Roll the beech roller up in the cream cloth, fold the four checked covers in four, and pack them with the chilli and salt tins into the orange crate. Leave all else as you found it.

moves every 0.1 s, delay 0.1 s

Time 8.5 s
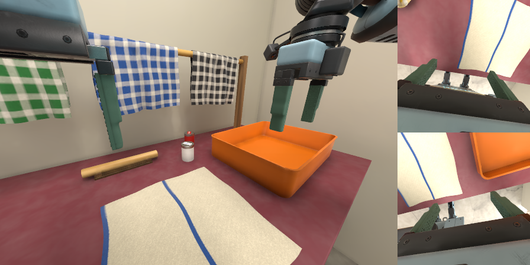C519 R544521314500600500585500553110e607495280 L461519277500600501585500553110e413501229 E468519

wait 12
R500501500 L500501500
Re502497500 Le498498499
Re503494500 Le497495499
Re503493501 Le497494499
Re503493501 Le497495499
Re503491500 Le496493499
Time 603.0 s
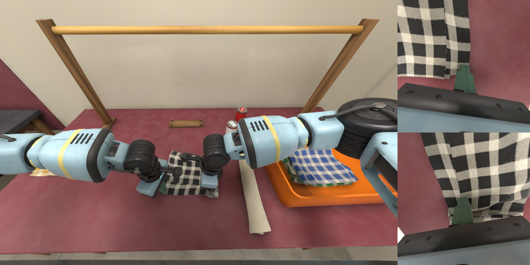C545 R502631306488599501506499600000e580549297 L463631301510600500471503404000e386556285 E500545

R501501494501497500500
R500501495501497500500
R500501496500498500500
R500501498
hold
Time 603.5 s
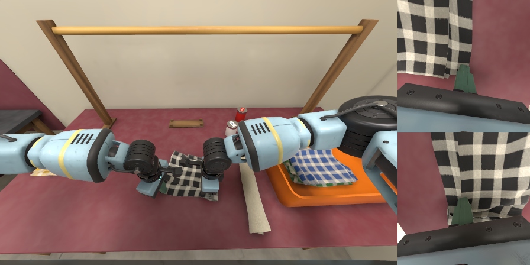C545 R502631304488599502501498600000e580548297 L463631301510600500471503404000e386556285 E500545

hold
R500499500
R501497501499501500500
R502495501499503500500
R503495502500504500500
R506495501500504500500
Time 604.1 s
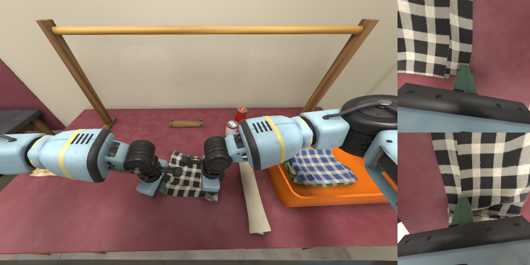C545 R503629304488599501504499600000e581547297 L463631301510600500471503404000e386556285 E500545

R509496501499505500500
R511497501499505500500
R512499501499505500500
R512500500
R512501500
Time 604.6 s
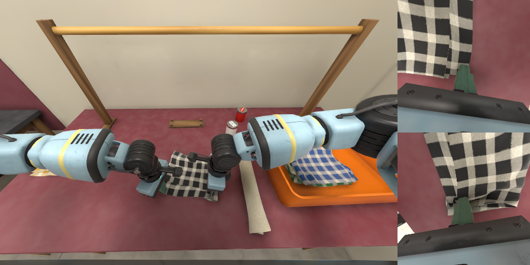C545 R508628304488599501512500599000e586547296 L463631301510600500471503404000e386556285 E500545

R512501500
R512501500
R511501500
R511502500
R512502499
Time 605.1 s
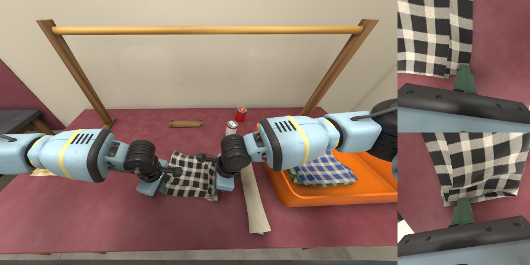C545 R515628304488599501512500599000e592547293 L463631301510600500471503404000e386556285 E500545

R512501498
R511498499e511496495
R511494500500501500500e510492495
R509487500500502499500
R505480500500504499500
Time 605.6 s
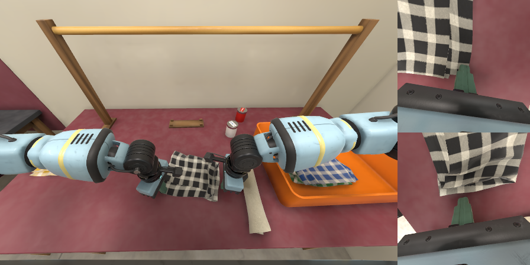C545 R521627303489599501513500599000e598545291 L463631301510600500471503404000e386556285 E500545

R497474500499508498500
R490474500498511498500
R487478501499510498500
R489484501499507498500
R494492501
